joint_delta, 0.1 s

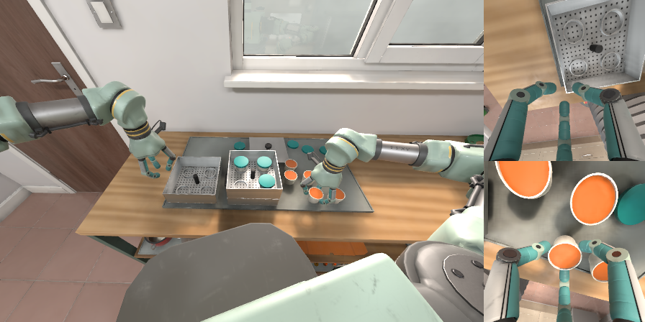R joints 76 79 -91 127 -130 96 -45, 340 -386 772, 0 0 -100, -43 -91 0, 51, tips 0 -33 146, 29 17 146, -29 17 146. L joints 103 30 -106 94 -108 96 -57, 525 142 879, 0 0 -100, 1 -100 0, 30, tips 0 23 147, 20 -12 147, -20 -11 146. Torso joints 263. Base. Camera 102 -24 1299, 66 -19 -73, -28 -96 0

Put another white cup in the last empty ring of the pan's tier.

R504499502502502505496482t500510497i486492496m513492496 L500500500500500500500501i500500500m500500500 B500500500
